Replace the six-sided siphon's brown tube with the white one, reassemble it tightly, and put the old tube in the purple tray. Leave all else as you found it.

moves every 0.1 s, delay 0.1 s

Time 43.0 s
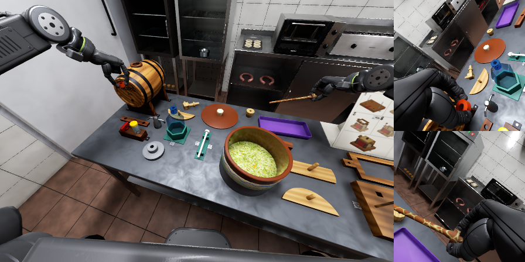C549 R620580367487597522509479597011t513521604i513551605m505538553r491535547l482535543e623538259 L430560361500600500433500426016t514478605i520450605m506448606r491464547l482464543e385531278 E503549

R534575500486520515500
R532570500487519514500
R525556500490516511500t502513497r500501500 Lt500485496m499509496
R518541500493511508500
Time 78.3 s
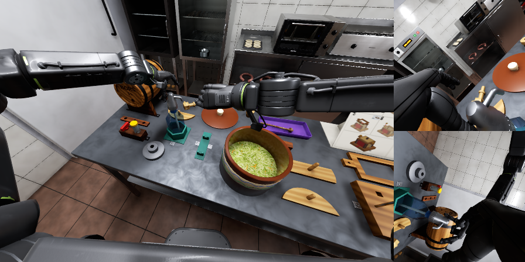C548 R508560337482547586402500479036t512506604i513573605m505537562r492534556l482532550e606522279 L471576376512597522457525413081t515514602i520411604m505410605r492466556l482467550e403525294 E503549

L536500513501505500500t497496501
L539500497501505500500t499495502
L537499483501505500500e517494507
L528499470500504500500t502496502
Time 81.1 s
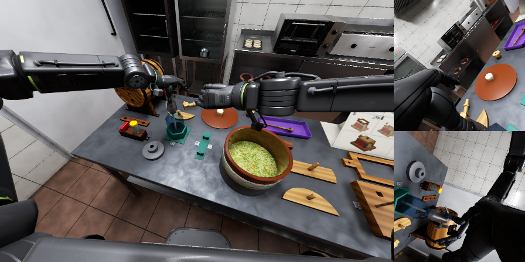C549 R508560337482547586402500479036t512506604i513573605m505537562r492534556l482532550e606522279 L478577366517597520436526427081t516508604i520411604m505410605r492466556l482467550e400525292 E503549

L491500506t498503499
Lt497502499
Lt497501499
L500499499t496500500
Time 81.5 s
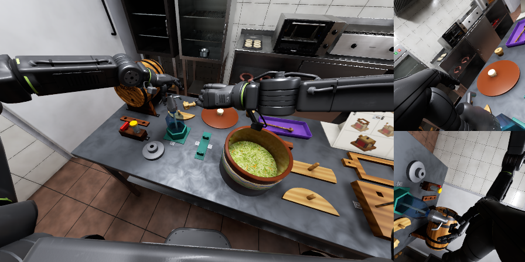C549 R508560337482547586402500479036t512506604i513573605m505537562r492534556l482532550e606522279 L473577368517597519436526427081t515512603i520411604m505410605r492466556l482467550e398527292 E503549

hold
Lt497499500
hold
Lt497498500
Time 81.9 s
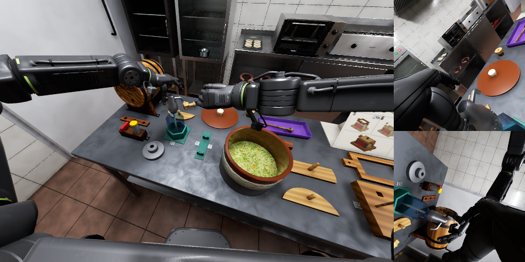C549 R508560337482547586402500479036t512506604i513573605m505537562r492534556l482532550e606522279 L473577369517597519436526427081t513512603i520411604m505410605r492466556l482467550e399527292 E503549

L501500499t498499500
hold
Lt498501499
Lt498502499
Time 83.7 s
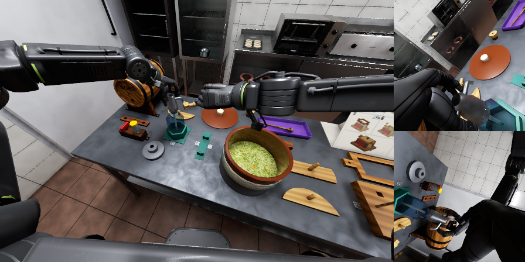C549 R508560337482547586402500479036t512506604i513573605m505537562r492534556l482532550e606522279 L472580365501600501443501418051t513494605i520430606m505431605r492466555l482467549e405523294 E503549

L500500499500522500500t500503499i500495500m500495501r500500501l500500501
L500500500500524500500
L501499499500524500500
L501499499500524500500m500499500
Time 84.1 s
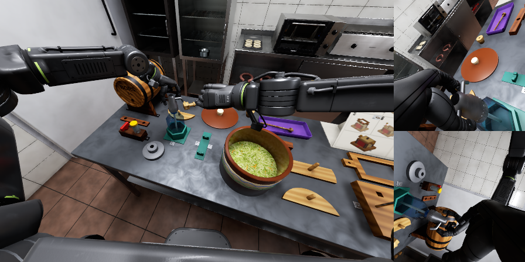C549 R508560337482547586402500479036t512506604i513573605m505537562r492534556l482532550e606522279 L472580365500600500427500431052t513492604i520428605m505428605r492466555l482467550e404527296 E503549

L501499499500524500500
L501499499500525499500t499501500
L501499499500525499500i501500500
L501499499500525500500
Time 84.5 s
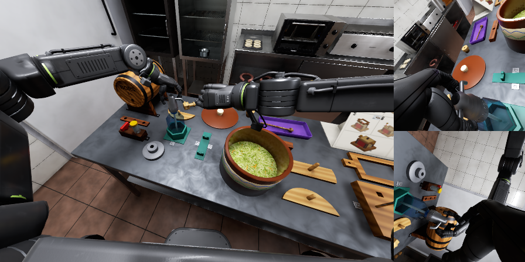C549 R508560337482547586402500479036t512506604i513573605m505537562r492534556l482532550e606522279 L472580365499600500412499452054t514494604i519427605m505427605r492466555l482467550e405532298 E503549

L501499498500525500500t497500500i502500500e513511511
L501499498500524500500
L501499498500521500500t495500500i503500500
L501499498500518500500
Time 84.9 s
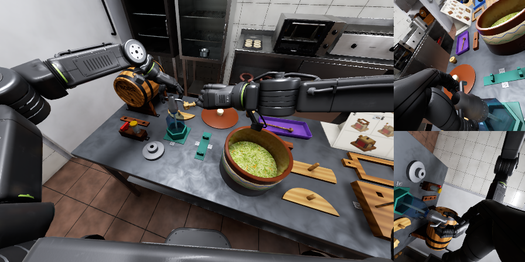C549 R508560337482547586402500479036t512506604i513573605m505537562r492534556l482532550e606522278 L472580365500600500403499477054t515494604i519427605m505427605r492466555l482467550e408536301 E503549

L501499498501515500500t494500500
L501499497500511500500
L501499497500508500500t489499500i504501500
hold
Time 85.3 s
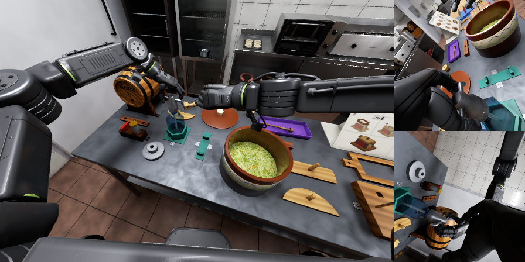C549 R508560337482547586402500479036t512506604i513573605m505537562r492534556l482532550e606522278 L473581365500600500400500492056t519495605i517427605m505427605r492466555l482467550e410538303 E503549

Lt491496500i504502501m500502500
Lt493491500i504504501m500504500r500500499l500500499
Li504504500r500500498l500500498
Lr500500497
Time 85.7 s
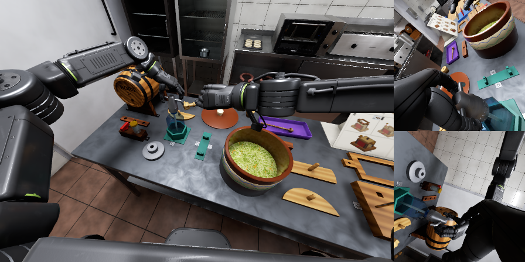C549 R508560337482547586402500479036t512506604i513573605m505537562r492534556l482532550e606522278 L473580365500600500400500494054t520495605i516427606m505429605r492466555l482467550e411538303 E503549

L501499498500500500500l501500498
L501499498i504504500m500502499
hold
hold
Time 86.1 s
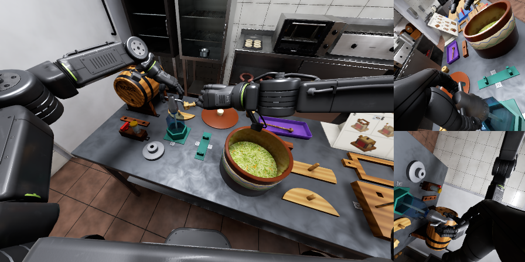C549 R508560337482547586402500479036t512506604i513573605m505537562r492534556l482532550e606522278 L473580365500600500400500493052t521493605i516427605m505431605r492466552l482467547e411538303 E503549

L501499497500498500500t494493499i501504500r500499499
L501500497500492500500t494497500i501501501m500497501r500499500l500500501
L501500497500484500500t493502500i502498500m500493501r500500502
L501499498500479500500t493505500i502496500m500492500r500500502
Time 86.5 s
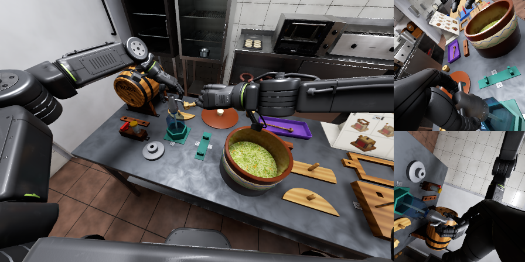C549 R508560337482547586402500479036t512506604i513573605m505537562r492534556l482532550e606522278 L473581365500600500400500490051t519493604i516427605m505431605r492466552l482467547e410538303 E503549

L501499498500476500500t495505500i502496500r500500502l500500501
L500499499500475500500t496504500i503497500r500500502l500500501e490489491
L500497499500479499500t499501500l500500501
L500494499500484499500i501500500l500500501
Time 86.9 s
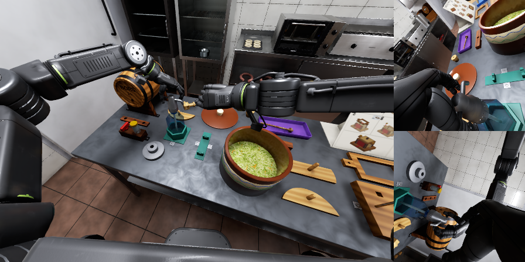C549 R508560337482547586402500479036t512506604i513573605m505537562r492534556l482532550e606522279 L473580365499600500406499466062t512498605i519423605m505424605r492466554l482467549e406536300 E503549

L500485498500488500500t501499500
L499474498500490500500
L494464496501491500500e497479491
L486456493500491500500
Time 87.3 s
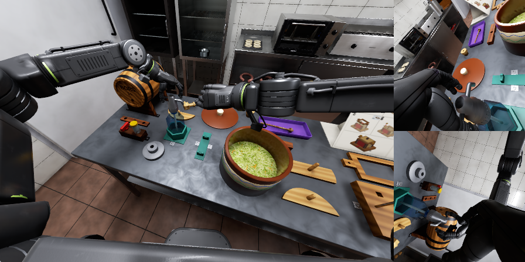C549 R508560337482547586402500479036t512506604i513573605m505537562r492534556l482532550e606522279 L473577365500600499412500452062t512498605i520423605m505424605r492466555l482467550e405532298 E503549

L474451487500491500500
L464449483500491500500
L462455482500492500500
L467463484500493500500
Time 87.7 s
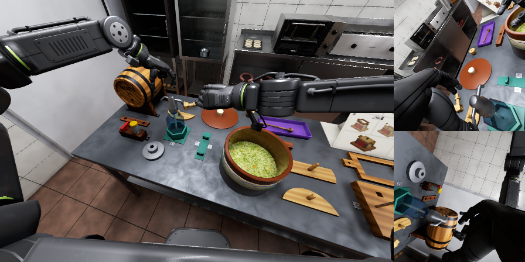C549 R508560337482547586402500479036t512506604i513573605m505537562r492534556l482532550e606522279 L466563362500600500418500443062t513498605i520423605m505424605r492466555l482467550e400525292 E503549

L478476489
hold
hold
hold
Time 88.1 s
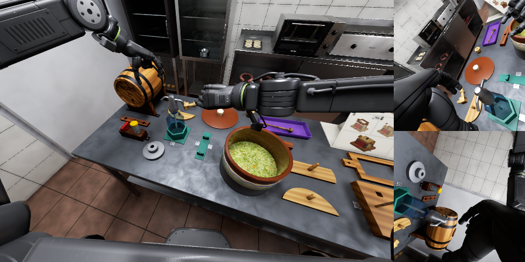C548 R508560337482547586402500479036t512506604i513573605m505537562r492534556l482532550e606522279 L458554359500600500421500438062t513498605i520423605m505424605r492466555l482467550e396524287 E503549

hold
hold
hold
L500499499
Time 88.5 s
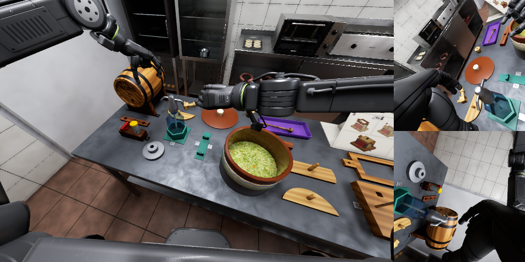C549 R508560337482547586402500479036t512506604i513573605m505537562r492534556l482532550e606522279 L457553358500600500421500438062t513498605i520423605m505424605r492466555l482467550e395523286 E503549

hold
hold
hold
hold
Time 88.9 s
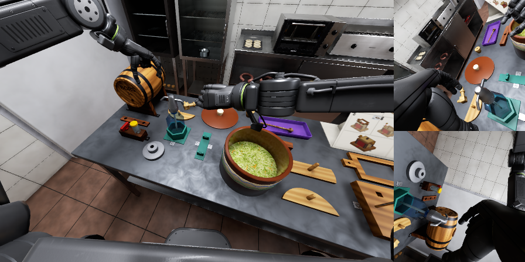C549 R508560337482547586402500479036t512506604i513573605m505537562r492534556l482532550e606522279 L457553359500600500421500438062t513498605i520423605m505424605r492466555l482467550e395523287 E503549

done
